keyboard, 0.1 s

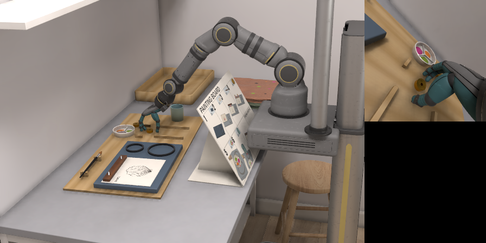R -166 861 2003, 0 100 0, -92 0 38, 50, tips 13 11 105, 20 78 106, 6 69 105. Base. Camera 885, -2 38 92, 100 4 0

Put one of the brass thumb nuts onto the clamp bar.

> x1 index 0 -1 0
